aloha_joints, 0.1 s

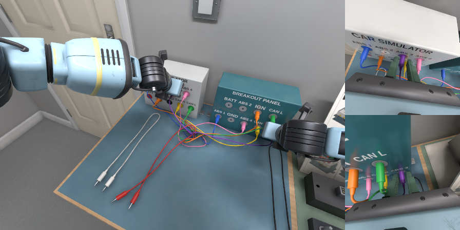R joints 110 62 -105 120 -147 74 97, 540 -348 64, 61 -26 -74, -40 -92 0, 23. L joints 129 11 -120 77 -110 38 62, 687 -1 133, 61 -27 -74, -40 -92 0, 23. Torso joints 409. Base. Head 0 46. Camera 193 0 516, 70 0 -72, 0 -100 0
[2.249, 0.185, -2.086, 1.351, -1.925, 0.664, 1.080, 0.21, 1.919, 1.083, -1.837, 2.092, -2.570, 1.284, 1.688, 0.21, 0.409, 0.000, 0.000, 0.000, 0.000, 0.800]

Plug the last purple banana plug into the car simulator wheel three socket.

[2.253, 0.191, -2.087, 1.363, -1.932, 0.666, 1.089, 0.21, 1.919, 1.083, -1.836, 2.100, -2.570, 1.292, 1.691, 0.21, 0.409, 0.000, 0.000, 0.000, 0.000, 0.799]
